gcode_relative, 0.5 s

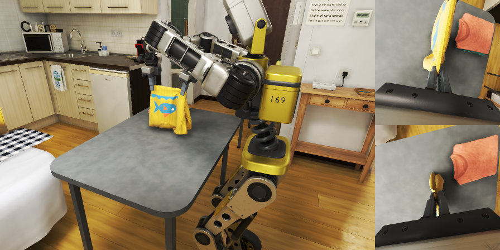R 543 -148 230, 4 -11 -99, -4 -99 11, 7. L 368 -142 230, 32 -13 -94, -5 -99 12, 6. Base. Camera -72 853 545, 35 -84 -41, -92 -39 2

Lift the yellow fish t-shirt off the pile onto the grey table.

T1 G91 G1 X0.5 Y67.0 Z-64.9 A3.5 B-0.1 C0.8 S4.8
T2 G91 G1 X0.6 Y64.9 Z-64.6 A3.5 B-0.5 C1.3 S4.3
